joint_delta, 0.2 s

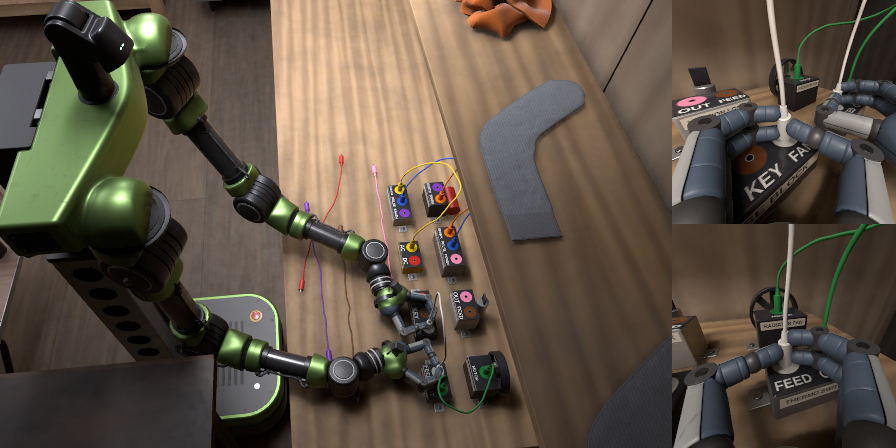R joints 20 -2 93 83 -42 2, 661 -348 56, 95 -30 -1, -30 -95 9, 3, tips 0 -9 124, 12 11 130, -12 12 131. L joints -29 24 59 89 -53 -8, 657 -237 55, 74 -67 -3, -67 -74 -9, 4, tips 0 10 126, 12 -11 130, -12 -10 131. Torso joints 569. Base. Camera 373 -755 1284, 5 57 -82, 100 -10 0

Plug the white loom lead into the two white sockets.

R501498502507499493497t500502501i500497497m500495496 L500496505500500501496t500501500i500499500m500499500 B500500500
